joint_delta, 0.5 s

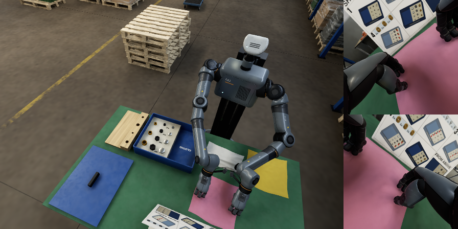R joints 77 5 -74 26 -122 45 -139, 715 79 857, 0 0 -100, 100 10 0, 24, tips 16 25 124, 25 67 125, 6 65 125, -14 65 121. L joints 36 40 -41 79 28 -58 45, 700 256 857, 1 0 -100, -100 -9 -1, 25, tips 17 -26 123, 25 -69 125, 6 -66 125, -14 -65 121. Torso joints 684. Base. Camera 1148 80 1985, -58 -31 -76, -51 86 3

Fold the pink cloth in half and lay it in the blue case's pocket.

R498506493514495503515491t501503499i500496499m500490500r501489500 L495501499504499499501487t500492500i500501499m500509500r500510500
